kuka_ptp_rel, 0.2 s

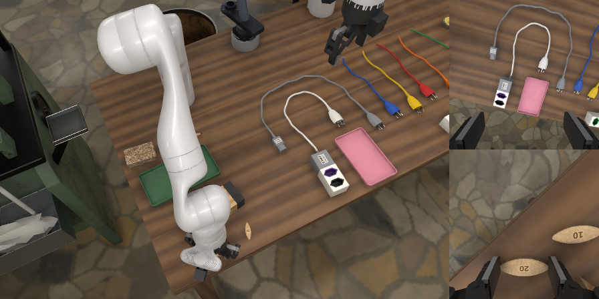R joints -31 50 -10 88 11 43 -39, 541 -554 871, 0 0 -100, -82 -57 0, 55. L joints 53 37 19 46 -12 97 139, 454 -78 1202, 0 -1 -100, -3 100 -1, 85. Camera 778 -645 1819, -42 27 -87, 62 78 -5

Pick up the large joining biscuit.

R: PTP_REL {A1 -0.04, A2 -1.08, A3 -0.14, A4 0.00, A5 -0.25, A6 1.07, A7 0.13}
R: GRIP(47.4)
L: PTP_REL {A1 0.61, A2 0.34, A3 0.24, A4 0.95, A5 -2.23, A6 -3.56, A7 -6.88}
L: GRIP(45.4)
